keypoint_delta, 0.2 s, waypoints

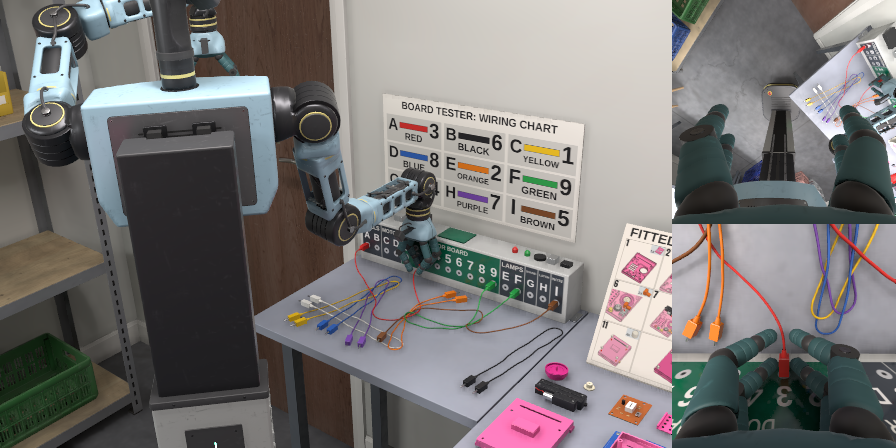R 160 879 1709, 0 100 0, -77 0 64, 11, tips 19 -15 131, 19 13 131, -19 15 131, -19 -15 131. L -305 407 1703, 0 100 0, 99 0 11, 112, tips 19 66 131, 19 -66 131, -19 -66 131, -19 66 131. Base. Camera 936, -2 40 91, 100 5 0

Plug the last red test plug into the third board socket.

R498495498505499494496499502t500498501i500504501m500503501r500497501 L500500499500499501500500501 B500500500
